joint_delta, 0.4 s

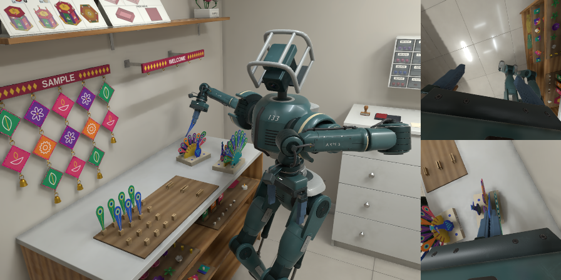R joints 117 133 -85 73 -84 100 -76, 90 -705 989, 50 16 -85, 33 -94 2, 1. L joints -7 109 17 111 111 -91 25, 361 408 1081, 0 0 -100, 0 -100 0, 110. Torso joints 396. Base. Camera 943 1023 1632, -45 -81 -37, -87 50 -3

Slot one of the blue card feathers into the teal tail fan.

R478459504234492513285499 L499500500500500501500500 B500500500
